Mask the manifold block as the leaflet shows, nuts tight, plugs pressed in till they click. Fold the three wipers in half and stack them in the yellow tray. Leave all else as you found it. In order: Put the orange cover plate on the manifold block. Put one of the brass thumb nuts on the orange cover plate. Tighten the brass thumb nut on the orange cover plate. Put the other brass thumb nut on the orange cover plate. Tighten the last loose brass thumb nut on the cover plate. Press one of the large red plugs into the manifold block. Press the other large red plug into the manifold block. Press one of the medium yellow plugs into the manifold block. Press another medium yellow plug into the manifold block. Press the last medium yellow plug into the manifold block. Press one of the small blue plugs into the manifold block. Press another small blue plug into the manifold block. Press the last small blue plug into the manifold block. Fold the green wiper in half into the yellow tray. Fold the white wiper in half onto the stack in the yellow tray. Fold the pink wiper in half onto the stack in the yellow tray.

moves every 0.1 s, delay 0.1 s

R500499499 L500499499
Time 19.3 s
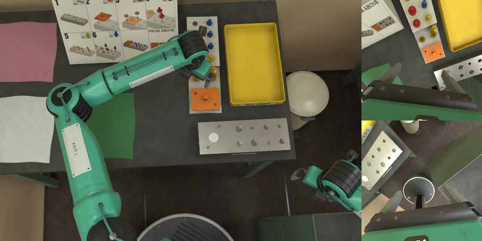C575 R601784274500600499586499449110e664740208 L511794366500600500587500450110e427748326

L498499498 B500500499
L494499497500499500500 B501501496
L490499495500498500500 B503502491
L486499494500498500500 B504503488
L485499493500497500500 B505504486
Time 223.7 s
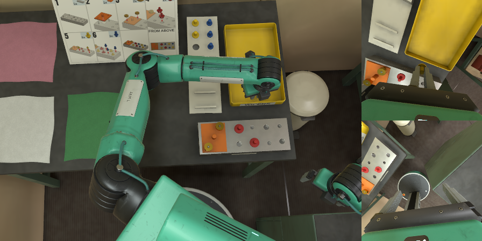C575 R607784272500600499582499443110e666738202 L570814353500600501597500524012e478770359

L527499464499506500500e533504491
L527499464500506500500e534503490
L527499464500506499500
L527499465500505499500
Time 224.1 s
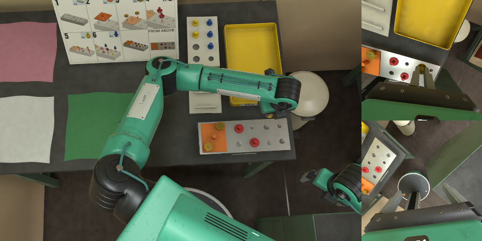C575 R607784272500600499582499443110e666738202 L582814337500600500599500515012e492772355

L525499465500505500500
L521501468500505500500
L516504473500504499500
L507506481
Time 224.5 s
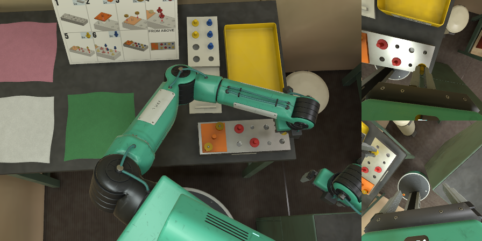C575 R607784272500600499582499443110e666738202 L592815323500600500600500508012e504773349

L501506488
L498503494500500500500
hold
L499499500
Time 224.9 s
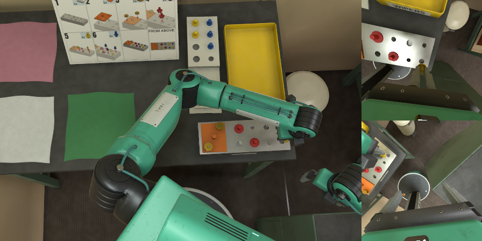C575 R607783272500600499582499443110e666738202 L593817320500600500600500508012e505775347

hold
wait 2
L498499500
L497499501
hold
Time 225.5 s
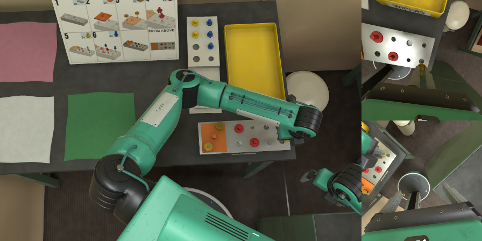C575 R607784272500600499582499443110e666738202 L593817320500600500600500508012e505775348

hold
hold
L499500499
hold
L499501499
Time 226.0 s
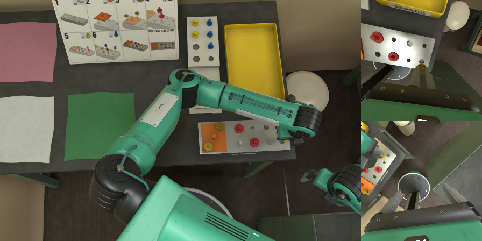C575 R607784272500600499582499443110e666738202 L593817320500600500600500508012e505775347

L499502500
L498504500
L498504500
L499504499
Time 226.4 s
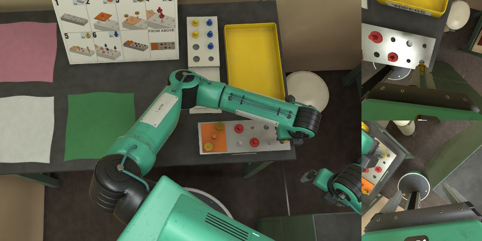C575 R607784272500600499582499443110e666738202 L593819320500600500600500508012e505776347

L499504499e502498500
L499505499
L499505500
L499505500
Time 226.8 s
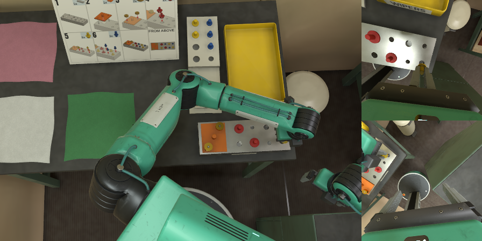C575 R607784272500600499582499443110e666738202 L593822320500600500600500508012e505776347

L499504500
L499504499
L499504499
L498505500
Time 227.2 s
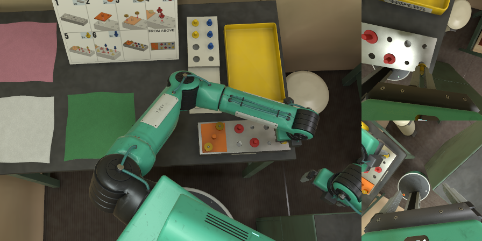C575 R607784272500600499582499443110e666738202 L593824320500600500600500508012e505777346

L498505500
L498505500
L499505499
L499505499
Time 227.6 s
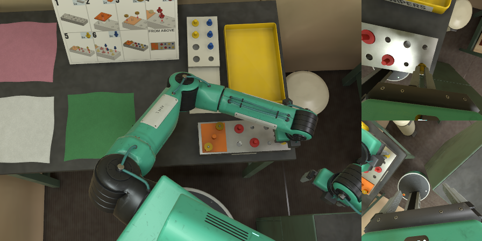C575 R607783272500600499582499443110e666738202 L593827320500600500600500508012e504778346

L499498499
hold
hold
hold
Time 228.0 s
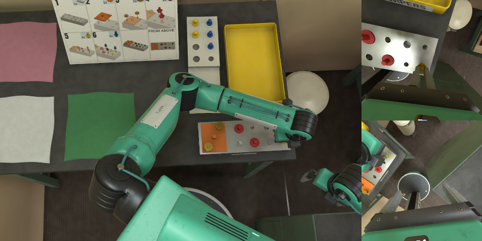C575 R607784272500600499582499443110e666738202 L593826320500600500600500508012e504778346

hold
hold
hold
L499499501
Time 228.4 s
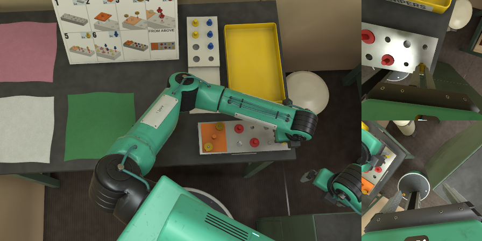C575 R607784272500600499582499443110e666738202 L593826320500600500600500508012e504778346

hold
L499500500
L498501500
L499499500
hold
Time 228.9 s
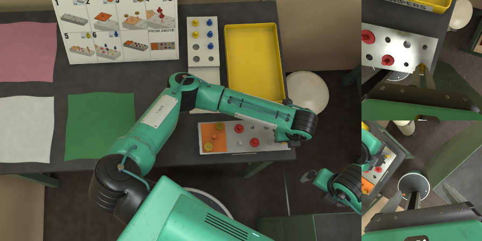C575 R607783272500600499582499443110e666738202 L593826320500600500600500508012e504778346

hold
hold
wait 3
L499500500
L498502500
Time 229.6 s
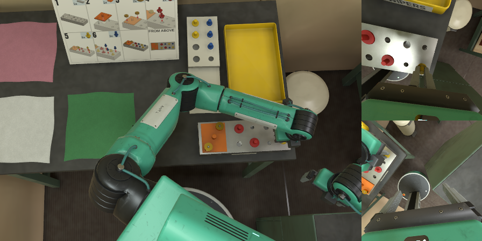C575 R607784272500600499582499443110e666738202 L593826320500600500600500508012e504778346

L499503500
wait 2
L499502501
hold
L499502500
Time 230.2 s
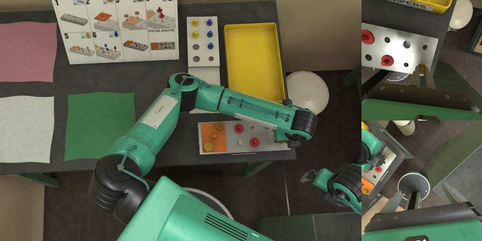C575 R607783272500600499582499443110e666738202 L593827320500600500600500508012e504778346

L500502500
L499502500
L498501500
L498501500
L498502500
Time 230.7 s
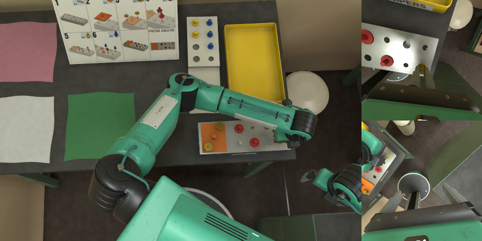C575 R607784272500600499582499443110e666738202 L593827320500600500600500508012e504778346

L498503500
L498504500500500501500
L498505500
L498505500
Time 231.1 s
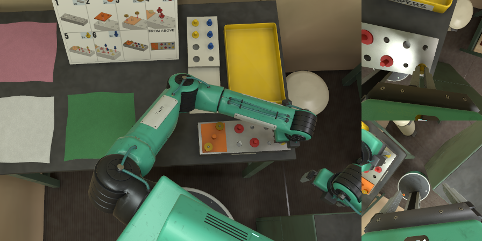C575 R607783272500600499582499443110e666738202 L593828320500600500600500508012e504778345

L498506500
L498507500
L498508500
L498508500
L498507500
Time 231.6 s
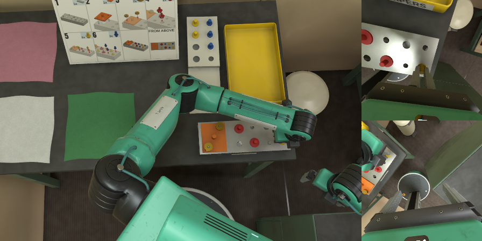C575 R607784272500600499582499443110e666738202 L593829320500600500600500508012e504779345

L498507500
L498508500
hold
L498509500
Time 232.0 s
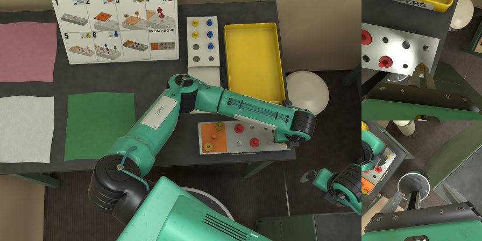C575 R607783272500600499582499443110e666738202 L593829320500600500600500508012e504779345

hold
L497509500
L499500500500500500500
hold
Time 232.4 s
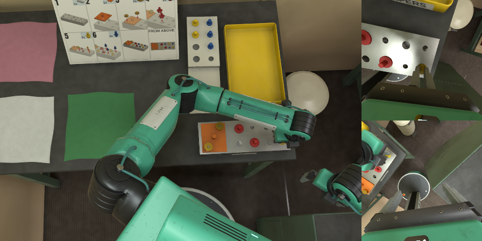C575 R607784272500600499582499443110e666738202 L593829320500600500600500508012e504779345

hold
hold
hold
L499499500
hold
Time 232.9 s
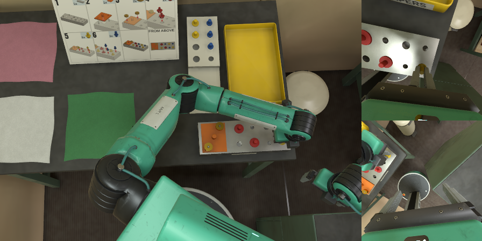C575 R607783272500600499582499443110e666738202 L593829320499600500600501508012e504779345

L499498500
hold
hold
L499497500
hold
hold
hold
L498499500
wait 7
L499499500500500500516
hold
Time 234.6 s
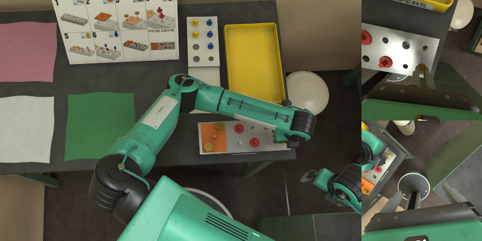C575 R607784272500600499582499443110e666738202 L593829320500600500600500508012e504779345

hold
hold
hold
hold
L499493500
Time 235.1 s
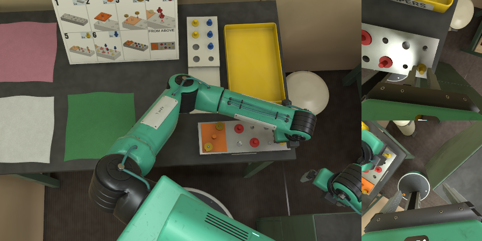C575 R607784272500600499582499443110e666738202 L593829320500600500600500508028e504779345

L499485500
L498475501
L496470503501499500500
L491475510501495500500
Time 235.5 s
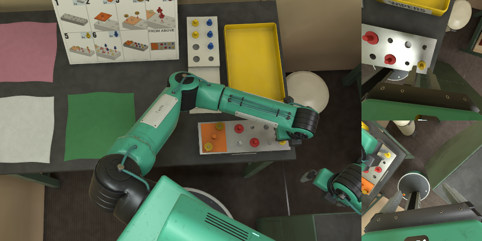C575 R607784272500600499582499443110e666738202 L592820321500600500600500508028e504776347

L485484518500490500500
L479492527500486500500
L476498533500483500500e473499512
L474501535500482500500e471499512
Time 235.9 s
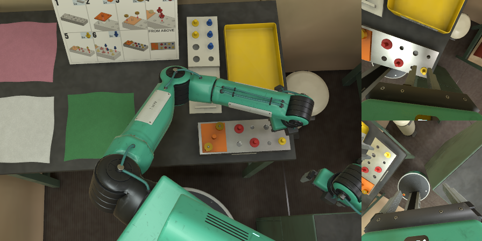C575 R607784272500600499582499443110e666738202 L585816332500600500596500528028e495775352

L474500535500482500500e470500510
L473501535500482500500e471501508
L473501535500482500500e472500507
L474501535500482500500
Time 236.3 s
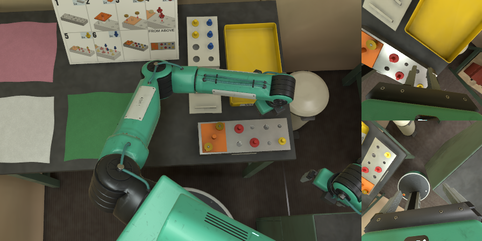C575 R607784272500600499582499443110e666738202 L573816348500600500585500553028e482775356

L474500536500482500500
L473501536500482500500
L473501535500482500500
L474500535500482500500
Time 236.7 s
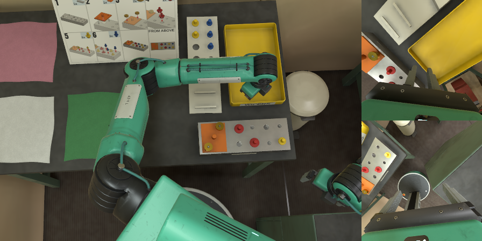C575 R607783272500600499582499443110e666738202 L562817364500600500566500575028e470775357

L474500535500482500500e480494504
L474501535500482500500
L474500535501482500500
L474501535501482500500
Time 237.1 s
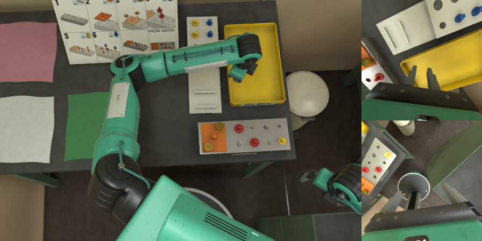C575 R607783272500600499582499443110e666738202 L551817380500600500543500590028e461773359

L474500536500482500500
L474500535500482500500
L474500534500482500500
L477500531500482500500e492494502
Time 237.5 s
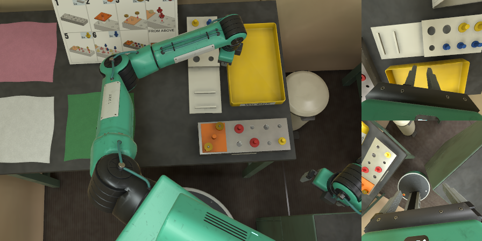C575 R607783272500600499582499443110e666738202 L540818395500600500517500599028e455772359

L479500529501483500500e494493503
L477500531501490500500
L472500534
L471500536
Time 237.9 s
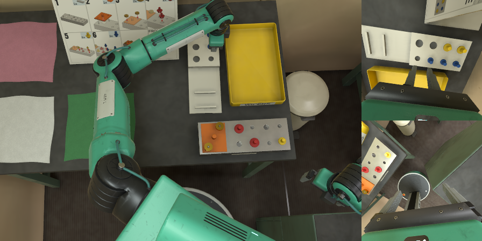C575 R607783272500600499582499443110e666738202 L529818410500600500501500600028e450769360

L471502536
L473510532
L478520526
L488528515
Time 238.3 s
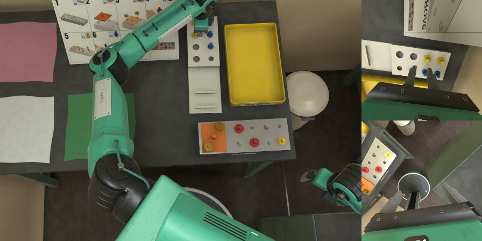C575 R607783272500600499582499443110e666738202 L518823424500600500501500600028e450768360

L496531505e509507498
L499525499
L500514498
L500506498
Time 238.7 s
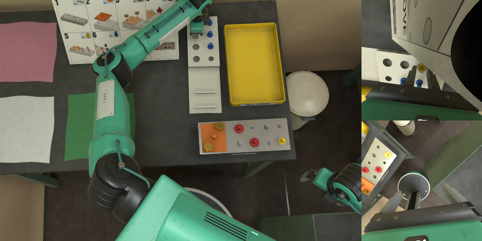C575 R607783272500600499582499443110e666738202 L516834426500600500501500600028e451770359

L500501499
hold
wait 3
L501499498
hold
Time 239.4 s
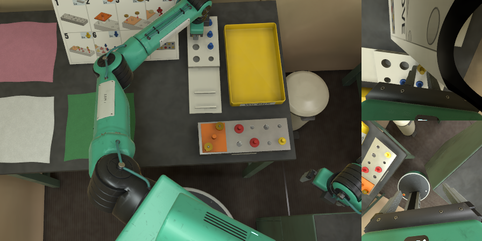C575 R607783272500600499582499443110e666738202 L517834426500600500501500600028e452771359

hold
hold
L498500500
L497501501
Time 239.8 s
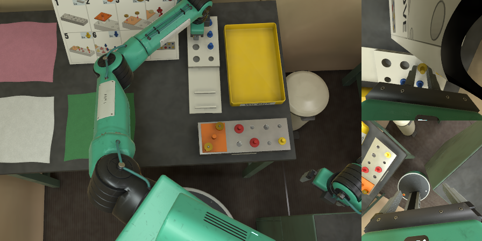C575 R607783272500600499582499443110e666738202 L517835426500600500501500600028e452771359

hold
hold
hold
L500499499500500500472
hold
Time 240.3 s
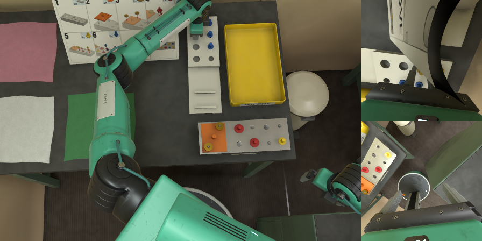C575 R607783272500600499582499443110e666738202 L516835426500600500501500600020e452771359

hold
hold
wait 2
L499493498
L499486498
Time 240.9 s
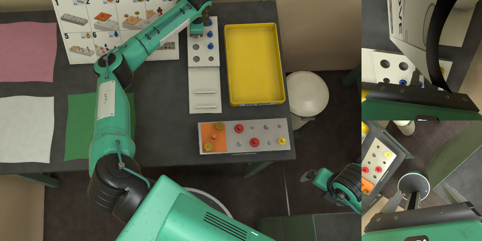C575 R607783272500600499582499443110e666738202 L516835426500600500501500600011e452771359

L499476499
L501468498
L503461492
L505461483e493488505
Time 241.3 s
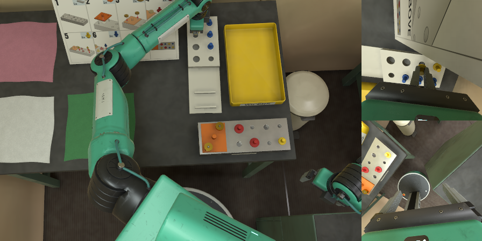C575 R607783272500600499582499443110e666738202 L517824425500600500501500600011e449767361

L509473470
L513487460
L515496455
L515499455499501501500
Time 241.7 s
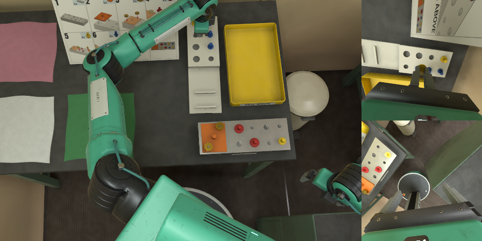C575 R607783272500600499582499443110e666738202 L522814412500600501501499600011e444767360

L514500457499507501500
L514500460499514500500
L515500459500517500500
L515500455500517500500e503504499
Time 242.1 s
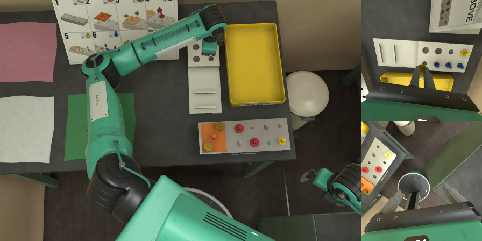C575 R607783272500600499582499443110e666738202 L528814394500600500515500599011e443770358

L516500454499518500500
L516499455499518499500
L516499454499517500500
L516499454500517500500
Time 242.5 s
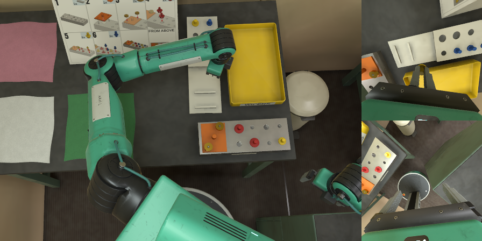C575 R607783272500600499582499443110e666738202 L535814374500600500541500591011e446773357

L516499455500518500500
L516499455500518500500
L516500455500517500500e519506499
L516500455499517500500e521505499
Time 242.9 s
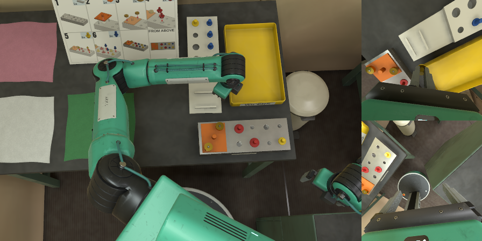C575 R607783272500600499582499443110e666738202 L543814354500600501564500577011e453776356

L516499455499517500500e524506498
L515499455500517500500
L515499455500518500500e527506498
L515499456500517500500e528495504
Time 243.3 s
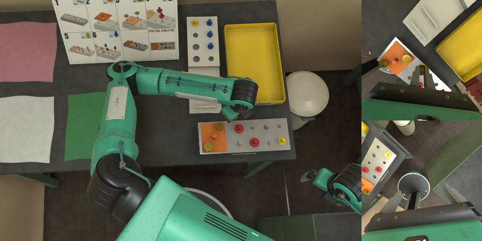C575 R607784272500600499582499443110e666738202 L550814334500600501582500558011e464779355

L512501462499513500500e524494503
L507504471499509500500e517501498
L503506480
L500506488500501499500
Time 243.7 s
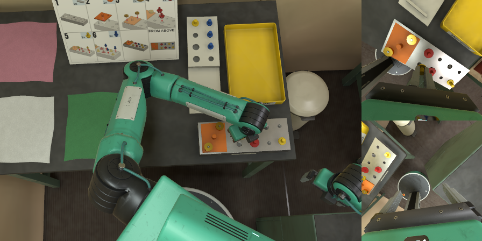C575 R607784272500600499582499443110e666738202 L555816319499600500591501542011e472779355

L499504494
hold
hold
hold
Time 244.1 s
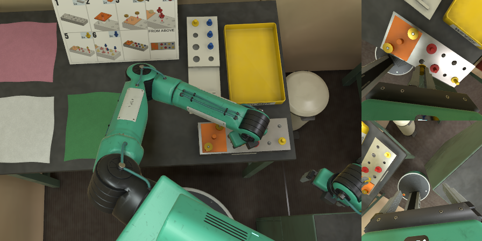C575 R607784272500600499582499443110e666738202 L555818317500600500591500542011e472780354

hold
hold
L498500500
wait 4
L499500500
L499501500
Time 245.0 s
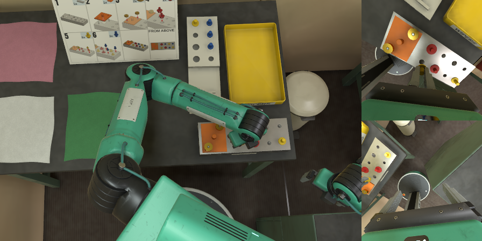C575 R607783272500600499582499443110e666738202 L555818317500600500591500542011e472780354

L499503499
L499504499
L499504500
L499504500
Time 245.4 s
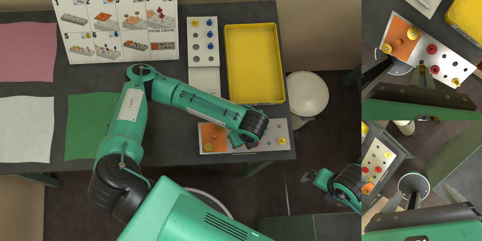C575 R607783272500600499582499443110e666738202 L555820317500600500591500542011e472780354

L499505499
L499505499
L499504500
L499504500
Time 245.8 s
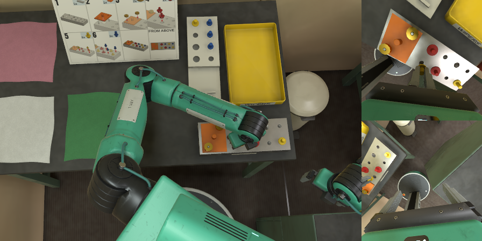C575 R607783272500600499582499443110e666738202 L555822317500600500591500542011e471781353

L499505500
L499505499
L498505499
L499505500
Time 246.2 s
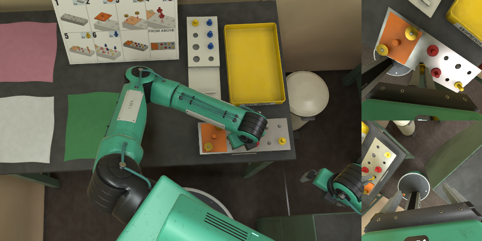C575 R607783272500600499582499443110e666738202 L555825317500600500591500542011e471782353

L499505500
L499505499
L499504499
L499504500
